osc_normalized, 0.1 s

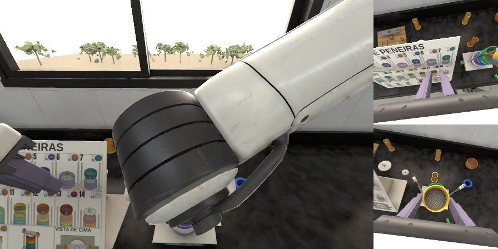R 359 -38 1089, 50 -8 -86, -17 -99 0, 81. L 387 231 1129, 35 -6 -93, -16 -99 0, 25. Base. Head -9 30. Camera 159 -14 1374, 86 -13 -50, -15 -99 0

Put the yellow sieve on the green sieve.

[0.054, -0.008, -0.036, 0.000, 0.000, 0.000, -0.19, 0.000, 0.000, 0.000, 0.000, 0.000, 0.000, 0.61, 0.000, 0.000, 0.000, 0.000, 0.000]
